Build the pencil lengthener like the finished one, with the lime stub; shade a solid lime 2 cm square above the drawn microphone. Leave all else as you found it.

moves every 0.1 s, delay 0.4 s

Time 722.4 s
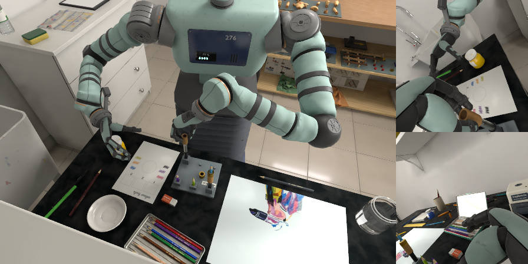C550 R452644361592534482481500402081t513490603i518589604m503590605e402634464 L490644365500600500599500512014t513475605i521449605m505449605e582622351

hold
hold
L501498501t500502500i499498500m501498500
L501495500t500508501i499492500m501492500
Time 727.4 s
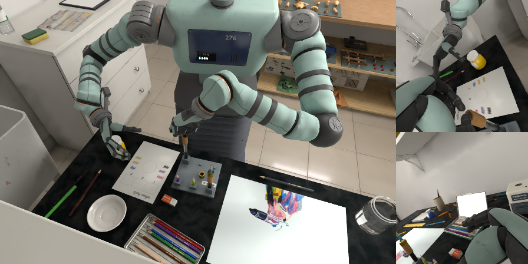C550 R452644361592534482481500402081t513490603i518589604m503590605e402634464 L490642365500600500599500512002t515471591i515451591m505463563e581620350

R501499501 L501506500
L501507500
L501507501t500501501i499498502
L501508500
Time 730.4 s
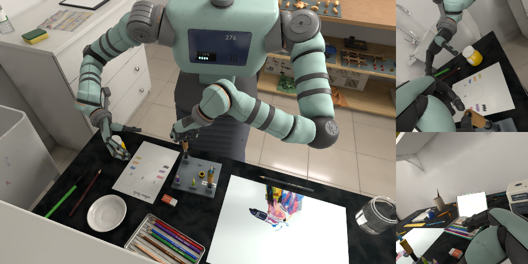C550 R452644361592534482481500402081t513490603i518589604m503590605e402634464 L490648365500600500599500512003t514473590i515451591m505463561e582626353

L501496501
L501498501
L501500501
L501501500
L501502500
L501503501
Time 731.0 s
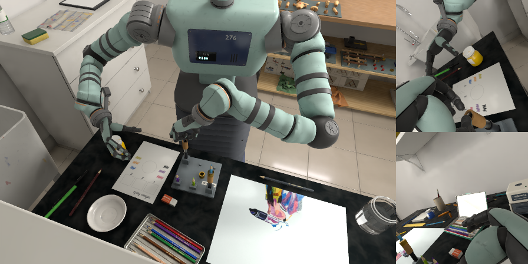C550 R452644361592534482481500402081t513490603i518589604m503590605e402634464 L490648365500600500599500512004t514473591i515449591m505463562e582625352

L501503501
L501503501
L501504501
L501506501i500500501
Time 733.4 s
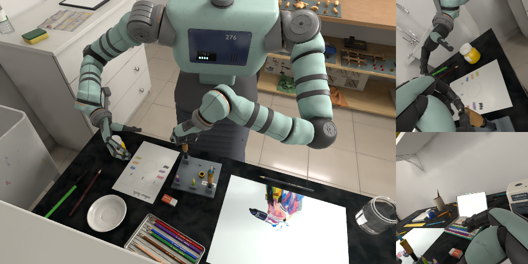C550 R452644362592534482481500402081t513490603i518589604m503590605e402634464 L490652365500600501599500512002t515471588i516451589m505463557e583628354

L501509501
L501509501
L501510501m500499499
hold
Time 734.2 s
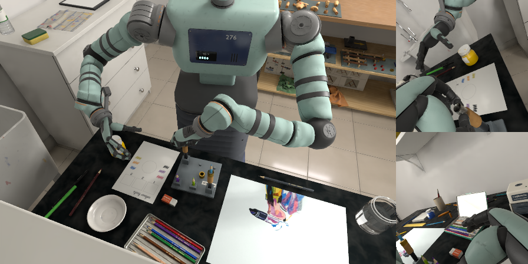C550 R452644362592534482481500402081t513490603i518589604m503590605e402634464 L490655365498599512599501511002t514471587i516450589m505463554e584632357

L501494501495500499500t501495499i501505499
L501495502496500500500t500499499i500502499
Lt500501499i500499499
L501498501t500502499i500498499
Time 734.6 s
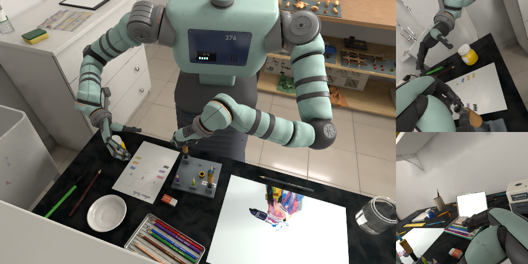C550 R452644361592534482481500402081t513490603i518589604m503590605e402634464 L490655365499599511599500512001t514471588i515451590m505462553e584631356

Lt500502499i500498499
Lt500503500i500497500
Lt500504500i500496500
Lt500505501i499496501m500501504
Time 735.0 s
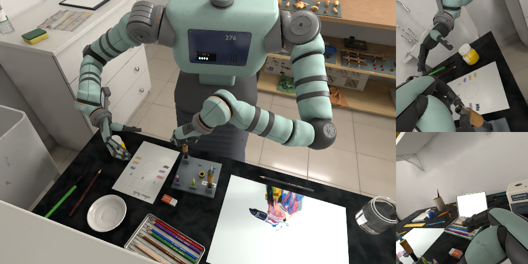C550 R452644361592534482481500402081t513490603i518589604m503590605e402634464 L490654365499600507599500512003t514471588i515450590m505462553e584630355

Lt500504502i499496502m500500505
Lt500503502m500500505
L501497501t499504502i499496501m500500505
L501490501498500500500t499509501i499491500m500501504
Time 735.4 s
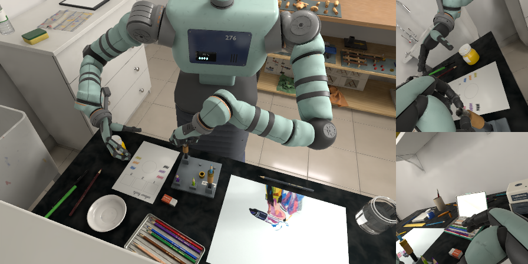C550 R452644361592534482481500402081t513490603i518589604m503590605e402634464 L490654365499600507599500512008t514475588i515446589m505462553e584630355

L501481501496500499500t499513502i499487501
L501477502496500499500i499489501m500500502
L501478502496500499500
L501486501497500500500
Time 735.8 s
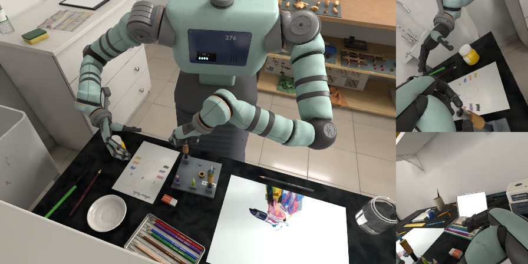C550 R452644361592534482481500402081t513490603i518589604m503590605e402634464 L490653365499600506599500511015t514480590i514442591m505463560e584630355

hold
hold
hold
L501504501t500495498i500506499
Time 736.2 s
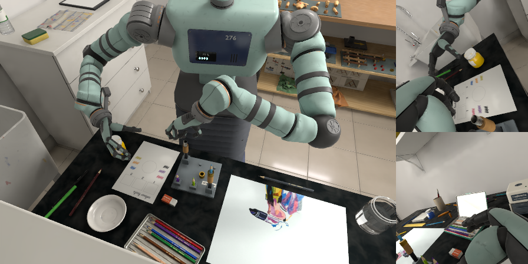C550 R452644361592534482481500402081t513490603i518589604m503590605e402634464 L490644365500600500599500511032t513491592i513430592m505463562e582623351

L502510502501500500500t501489498i501511499
L502513502502500500500t501489499i501511500
L502514501504500501500t501491500i501506500
L501512501505500501500t499500500i500501499m500500499e503514509
L501509501505500501500t499505500i500502500m499500500
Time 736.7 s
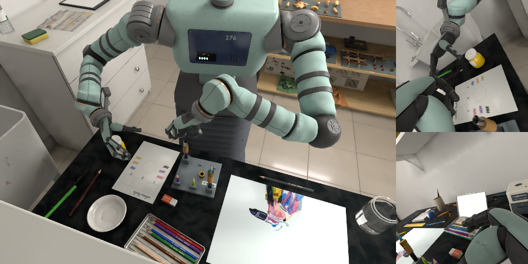C550 R452644361592534482481500402081t513490603i518589604m503590605e402634464 L490645365500600500599500511031t513491592i513430592m505463562e582623351

L501505501t500502500i500504500
L501501501501500500500t501497500
hold
Lt501493500i501504500m501500500
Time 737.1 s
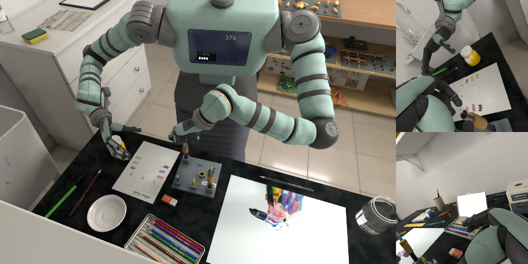C550 R452644361592534482481500402081t513490603i518589604m503590605e402634464 L490651365499600505599500511015t514480591i514440592m505463562e584628354

Lt501491500i501505500
Lt500497500i500505500
Lt500499500i500504500
Lt500500499i500502500
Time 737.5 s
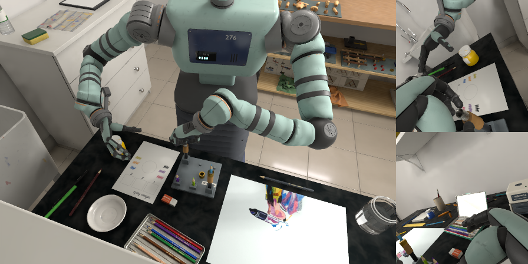C550 R452644361592534482481500402081t513490603i518589604m503590605e402634464 L490653365499600508599500511014t514480591i514444592m505463562e584630355

Lt500498500
hold
Lt500499499i500503499
Lt500499500i500500499
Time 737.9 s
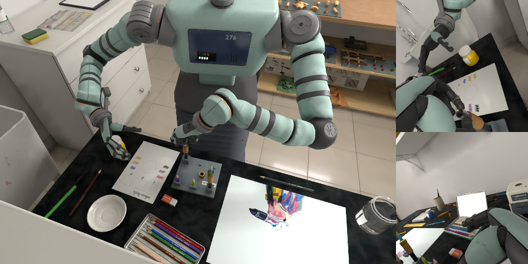C550 R452644361592534482481500402081t513490603i518589604m503590605e402634464 L490653365499600508599500511006t515475591i515449592m506463562e584630355

L501501500502500501500t500498499i500502499
L501503500504500501500t500499500i500499500
L501504500t500499500
L501505501
L501505501
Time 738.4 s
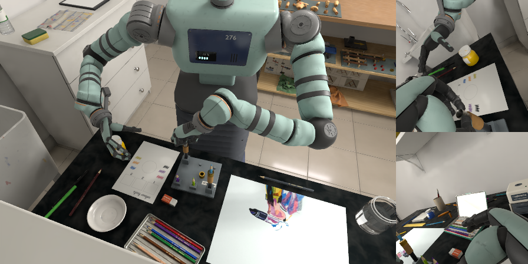C550 R452644361592534482481500402081t513490603i518589604m503590605e402634464 L490653365499600508599500511003t515473590i515451591m506463562e584630355

L501506501m499500501
L501508501t500498500i500502500
L501509501t501495499i501505499m500500498
L501510500t501492498i501508498
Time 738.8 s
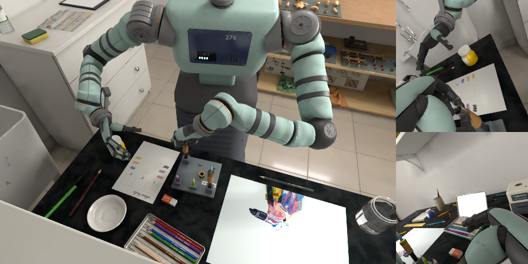C550 R452644361592534482481500402081t513490603i518589604m503590605e402634464 L490655365498599512599500511003t515472590i515450591m506463562e585631356

L502511500
Lm500500497
hold
hold
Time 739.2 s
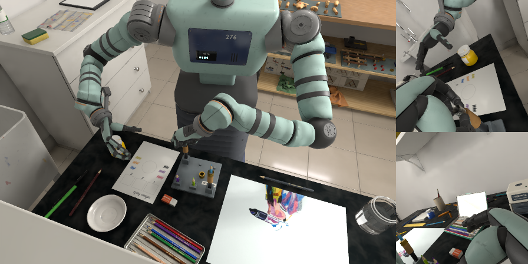C550 R452644362592534482481500402081t513490603i518589604m503590605e402634464 L490655365498599512599501511002t515471588i516450590m505463562e585632357

Lm500500497
R500498500
hold
Lm500500498
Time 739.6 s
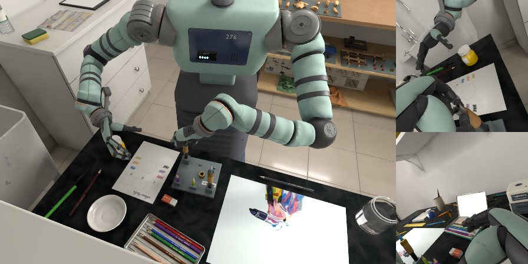C550 R452644362592534482481500402081t513490603i518589604m503590605e402634464 L490655365498599512599501511002t515471588i515450589m505463558e585632357

hold
hold
Lm500499498
hold
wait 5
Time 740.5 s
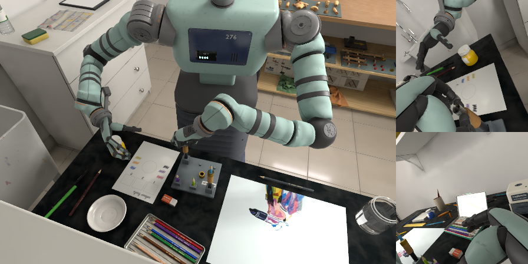C550 R452644362592534482481500402081t513490603i518589604m503590605e402634464 L490655365498599512599501511002t515471588i515450589m505462553e585632357

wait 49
L501506501
L501502501
L501498501
L502496502t500494498i501505498
L502496502t500498499i500502499
Lt500501499i500500499
L501498501t500502499i500499499
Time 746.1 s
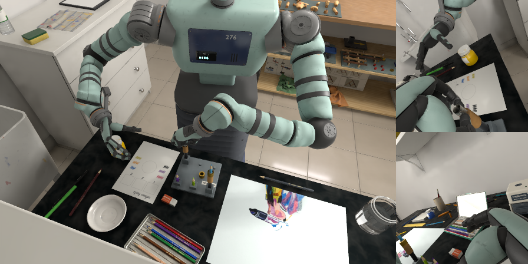C550 R452644361592534482481500402081t513490603i518589604m503590605e402634464 L490655365498599512599501511002t515471589i515451590m505462553e585631356

Lt500503499i500498499
Li500497499
Lt499505501i499495500m500500501
Li499495501m500501505
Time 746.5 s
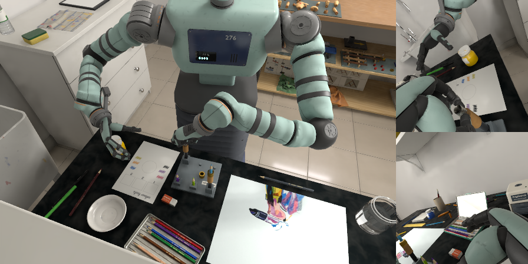C550 R452644361592534482481500402081t513490603i518589604m503590605e402634464 L490654365498599512599500511002t515471589i515450591m505462553e585630356

Lt499504501i499496501m500502506
Lm500501506
L501498501t500503501i500497501m500500505
L501494501498500500500t499509501i499492500
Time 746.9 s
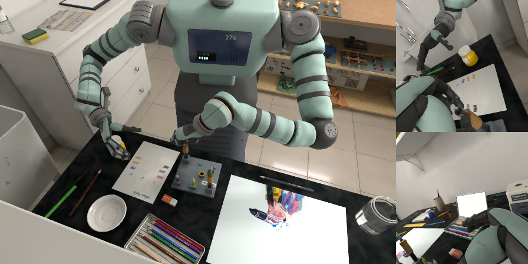C550 R452644361592534482481500402081t513490603i518589604m503590605e402634464 L490654365499599512599500511007t515474589i515447590m505462553e585630356

L501488501496500499500t499513502i499487502
L501484501495500499500m500500501
L501481502494500499500t499507501i499493501m500500501
L501483501494500499500
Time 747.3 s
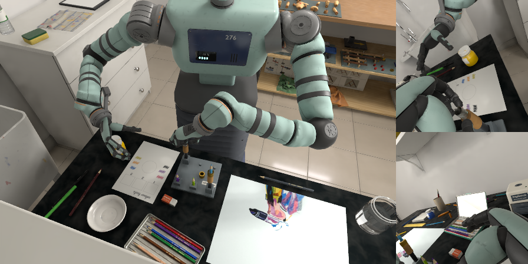C550 R452644361592534482481500402081t513490603i518589604m503590605e402634464 L490654365499599512599500511012t514478590i514443591m505464560e585630356

L501486501495500500500
L501492501
hold
L501498501
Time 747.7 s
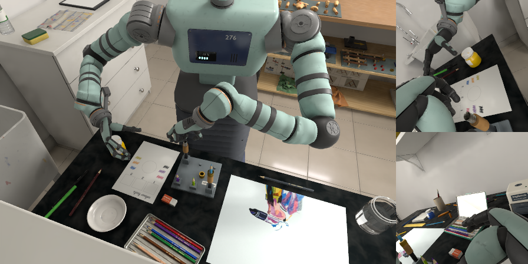C550 R452644361592534482481500402081t513490603i518589604m503590605e402634464 L490648365500600504599500512031t513491592i513430593m505464562e583625353

hold
hold
Lt501501503i500498504m500500504
Lt502506509i502492510m499496519
Lt503512511i504486511m499479535
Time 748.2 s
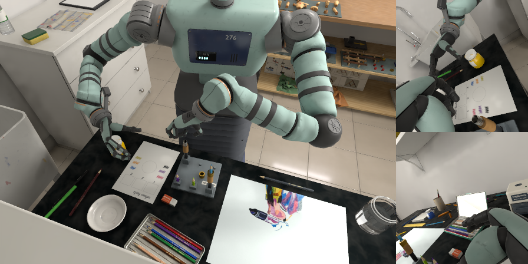C550 R452644361592534482481500402081t513490603i518589604m503590605e402634464 L490644365500600500599500512033t512492592i513429593m505463562e582622351

Lt501516508i505486507m500459537
Lt501512504i505493503m501456524
Lt498506500i504496500m501465508
Lt498502500m501481501
Lt498501500
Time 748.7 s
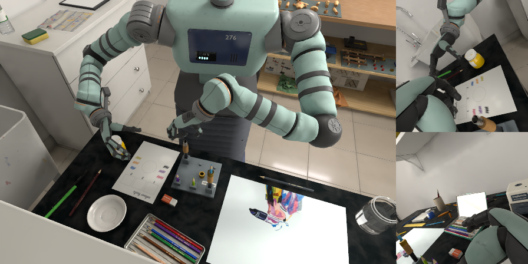C550 R452644361592534482481500402081t513490603i518589604m503590605e402634464 L490644365500600500599500512045t514498600i514420602m504460582e582622351

L501499500500499500500t499496501i501503501m500504500
L503502494500495500500t500491501i500508501m500511500
L505504488499489501500t500488501i500511501m500511500e505508504
L506506483499485502500t500487500i500508499m500511499
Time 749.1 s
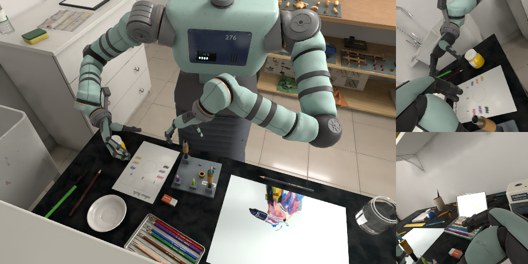C550 R452644361592534482481500402081t513490603i518589604m503590605e402634464 L490644365500600500599500512081t513510603i520412605m505412606e582622351

L507507480499483502500t500489500m500511500
L508508479499482502500t500489500i500505499m500512500
L507508479499481502500t500487500i500510500m500512500
L507507478498481501500t500489500i500512500m500512500
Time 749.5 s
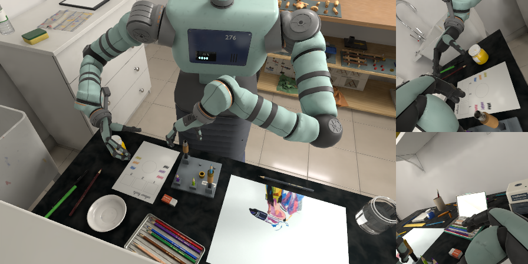C550 R452644361592534482481500402081t513490603i518589604m503590605e402634464 L491645362499600500598501520069t513502605i520421607m505420606e583624352

L507508479498482501500t500490500i500511500m500511500
L507509480499483502500t500497500i500512500m500505500
L507510482499484502500t500497500i500506500m500504500
L505513488499489501500m500501500
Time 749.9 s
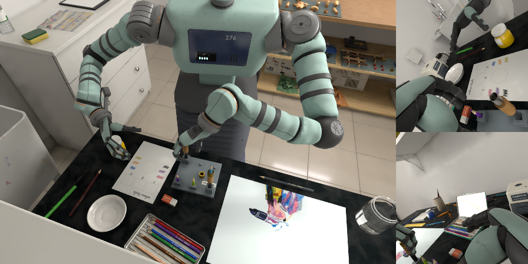C550 R452644361592534482481500402081t513490603i518589604m503590605e402634464 L494649353497600498589504545044t513488605i520429606m505434605e586627354

L502515494499494500500t500495499i500502499m500504499
L501509498t500498500i500502500m500501500
Lt500496499i500503499m500502499
Lt501491498i500505499m500504499
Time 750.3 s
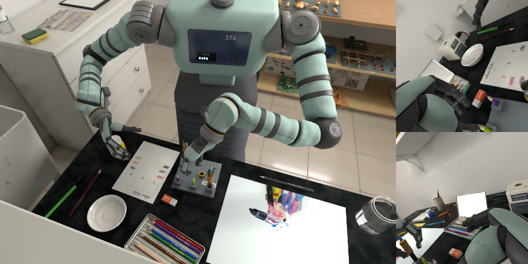C550 R452644361592534482481500402081t513490603i518589604m503590605e402634464 L496654343495600496574506567025t513480605i520443606m505443605e588630356

Lt500499500i501500500m500499500
L501500501t500502501i500499501
L501505501
L501510501
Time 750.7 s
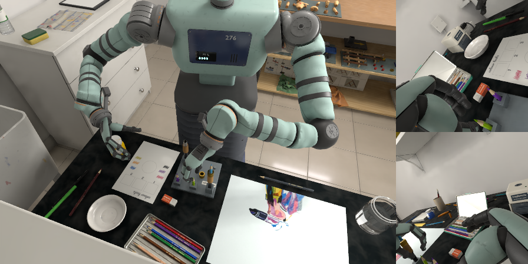C550 R452644361592534482481500402081t513490603i518589604m503590605e402634464 L496658341495600495570507571019t513477604i520445605m505446605e588633358

L501513501
L501514500
L501512501500500501500
L501508501
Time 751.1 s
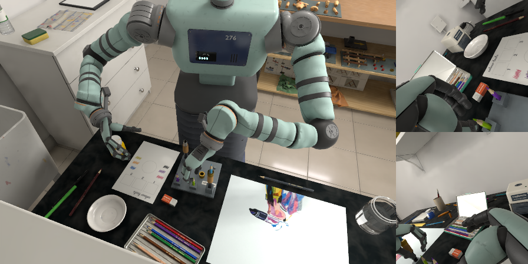C550 R452644361592534482481500402081t513490603i518589604m503590605e402634464 L496660341496600495570507571018t513476605i520445606m505445605e588634358

L501503501
hold
hold
Lt500496500i500504500m500502501
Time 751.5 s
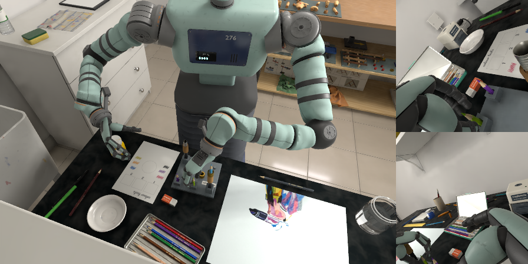C550 R452644361592534482481500402081t513490603i518589604m503590605e402634464 L496666341495600495570507571019t513476605i520445606m505445605e589636360

Lt500494500i500506500m500504501
Lt500494500i500506500m500505500
Lt500494500i500507500m500506500
Lt500494500i500507500m500506500
Lt500494500i500507500m500506500
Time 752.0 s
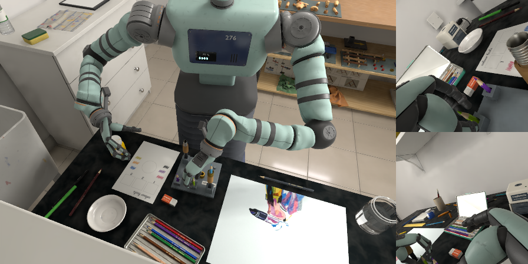C550 R452644361592534482481500402081t513490603i518589604m503590605e402634464 L496667342495600495570507571018t513476605i520446606m505445605e589637361

L501498501m500506499
L501491501t500496498m500502498
L501484501t500493497i499501499m500503498
L500479503
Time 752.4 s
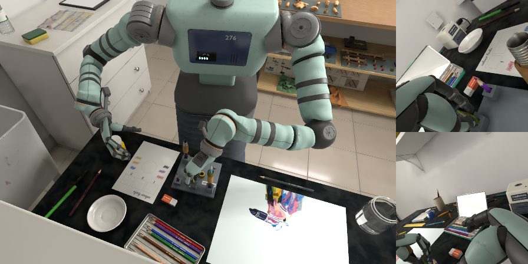C550 R452644361592534482481500402081t513490603i518589604m503590605e402634464 L496667342495600495570507571004t513469605i520453606m505452606e589637361

L499475507500501500500t500491497i500502499m500506498
L497471515500502500500t500492498i501501500
L495469524500503500500t500493498i501499500m499505498
L494469530500504500500
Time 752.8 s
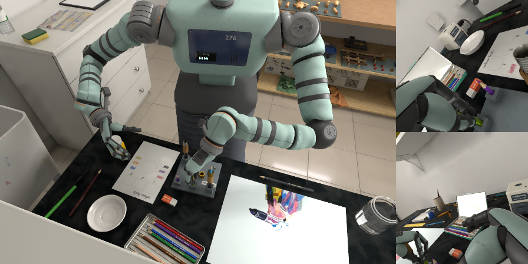C550 R452644361592534482481500402081t513490603i518589604m503590605e402634464 L496663342495600495570507571000t513467605i519459605m506453606e588635359

L493469531500504500500m499506498
L494470530500504500500i499500500m500503499
L494472528500504500500t501495499
L495479523500503500500i500501500m500502499
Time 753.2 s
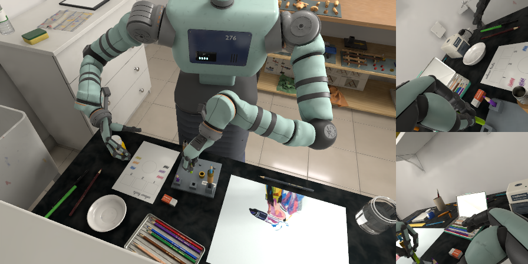C550 R452644361592534482481500402081t513490603i518589604m503590605e402634464 L495652348495600495572507569000t513466605i520461605m506453606e585632357

L497487518501502499500
L499495511501502500500
L500501505i499501499
L501502503500500500500t501497499
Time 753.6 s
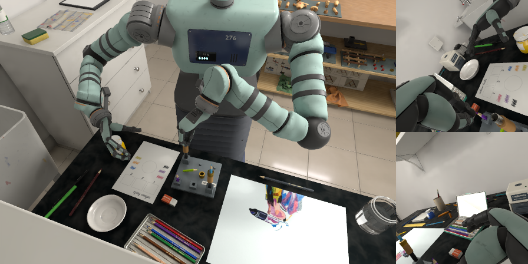C550 R452644361592534482481500402081t513490603i518589604m503590605e402634464 L492640361494600495576508564000t512464604i519460605m505457605e577626353

hold
Lt501496499
Lt501496499
L501499500
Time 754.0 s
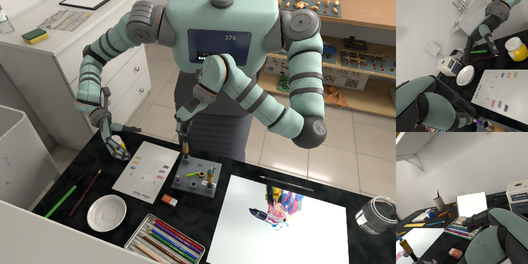C550 R452644361592534482481500402081t513490603i518589604m503590605e402634464 L491637366494600496578507562000t512463604i520459605m505457605e573624352

L500499500499500501500
L500499499498500501500
L500500499497500502500
L499499499497500502500
L500499500
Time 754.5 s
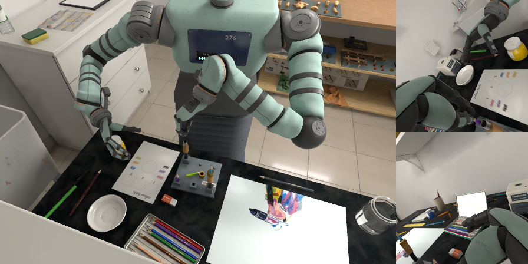C550 R452644361592534482481500402081t513490603i518589604m503590605e402634464 L491638366495600496578507562000t512463604i520458605m505457605e573624352

hold
hold
L501498501
Lt501497499i500502500
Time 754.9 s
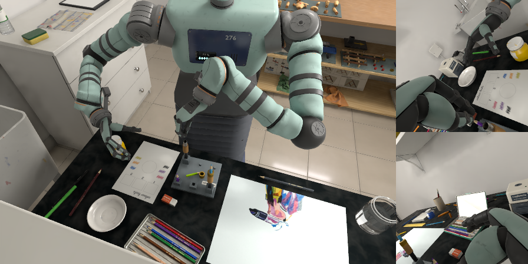C550 R452644361592534482481500402081t513490603i518589604m503590605e402634464 L490638365492599492578511562000t512463604i520458605m505457605e574626353

L500498502
L499498503m500502499
Lt501498499m500501500
hold
hold
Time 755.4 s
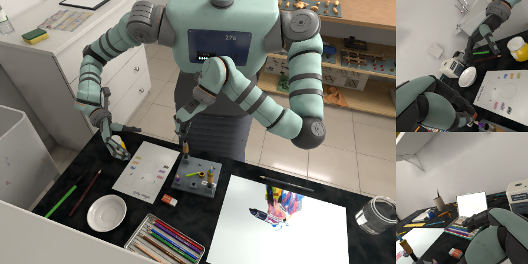C550 R452644361592534482481500402081t513490603i518589604m503590605e402634464 L490638365492599492578511562000t512463604i520458606m505457605e574626353

Lm500502499
Lt501497499
hold
Lt501496499m500502499
hold
hold
Lt501497499
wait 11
L501499501500500502500
L502499502500500504500
L502498502500500504500
L502498502500500503500
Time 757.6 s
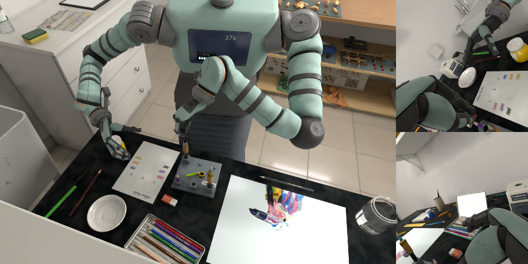C550 R452644361592534482481500402081t513490603i518589604m503590605e402634464 L490638365492599492578511562000t512464604i520458605m506457605e573626353

L502499501500500502500
L501499501
hold
hold
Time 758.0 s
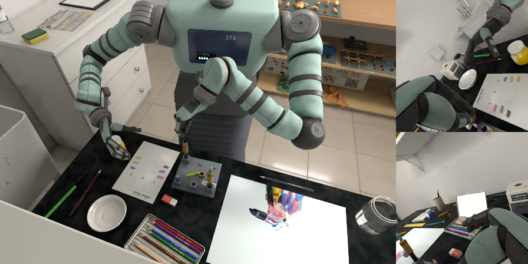C550 R452644361592534482481500402081t513490603i518589604m503590605e402634464 L490638366488599492577515562000t512464604i520458605m506457605e575628354

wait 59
L501499500498500498500
L500499499496500496500
L499500499495500495500
L499500499496500495500
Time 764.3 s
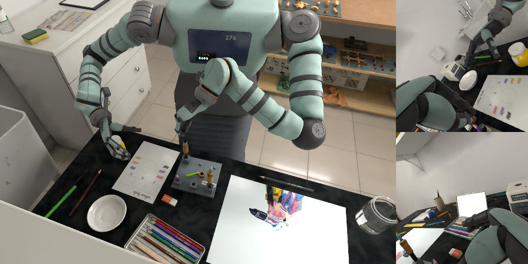C550 R452644361592534482481500402081t513490603i518589604m503590605e402634464 L490638366486599492577516562000t512464604i520458605m506457605e575628354

L500499500498500497500
hold
hold
hold
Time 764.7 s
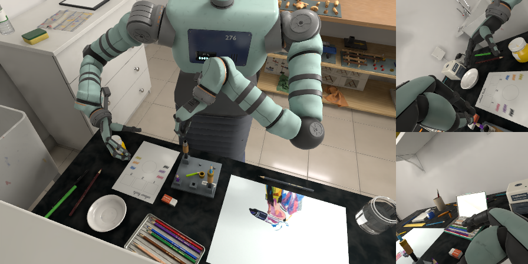C550 R452644361592534482481500402081t513490603i518589604m503590605e402634464 L489638365491599487578515561000t512464604i520458605m506457605e573626353

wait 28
L501498502
L502497502
L502499502
L501502501
L501503501
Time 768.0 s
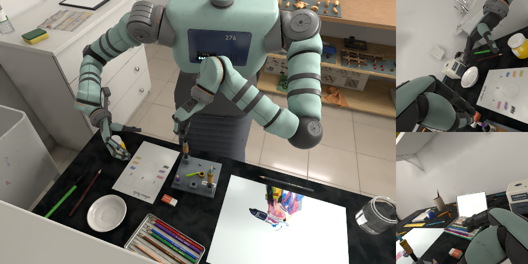C550 R452644361592534482481500402081t513490603i518589604m503590605e402634464 L489638365494599485578514561000t512464604i520458605m506457605e572625353

L501503501
hold
hold
hold
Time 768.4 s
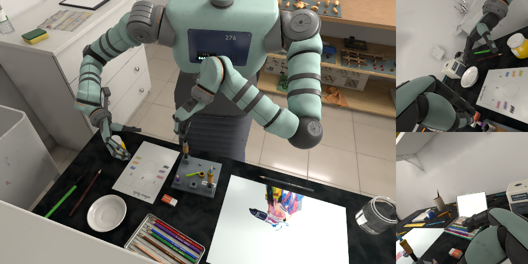C550 R452644361592534482481500402081t513490603i518589604m503590605e402634464 L489639365494599486578514561000t512464604i520458605m506457605e572626353

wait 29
L501496501
L501493501
L501492502
L501493502
L501495501
